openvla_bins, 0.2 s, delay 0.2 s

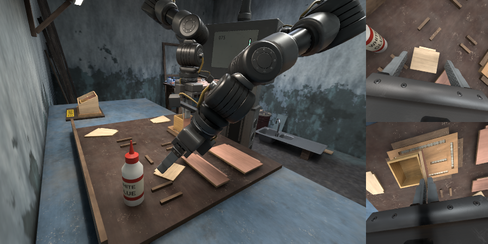R 12 -27 656, -5 94 33, 56 30 -77, 5. L -25 92 447, -56 66 51, 44 -28 85, 86. Base. Camera 292, 5 -94 -33

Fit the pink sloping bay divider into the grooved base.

128 128 128 128 128 128 0 128 128 128 128 128 128 198 128 128 128
